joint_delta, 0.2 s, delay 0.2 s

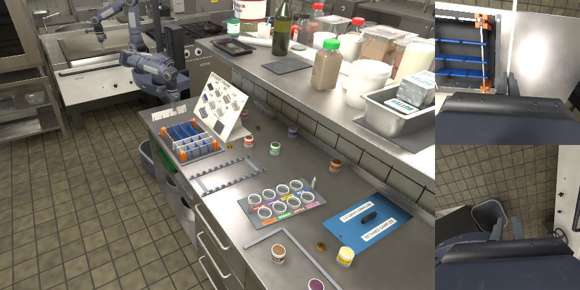R joints 75 -16 34 115 -6 65 -21, 261 -400 252, 1 0 -100, -29 -96 0, 18. L joints 10 64 -106 96 69 83 -121, 247 588 128, 0 0 -100, -17 -99 0, 3. Torso joints 580. Base. Camera 1057 1983 1009, -52 -62 -59, -77 64 0

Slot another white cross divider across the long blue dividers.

R500500500500499500501500 L668488561280519533562497 B500500500
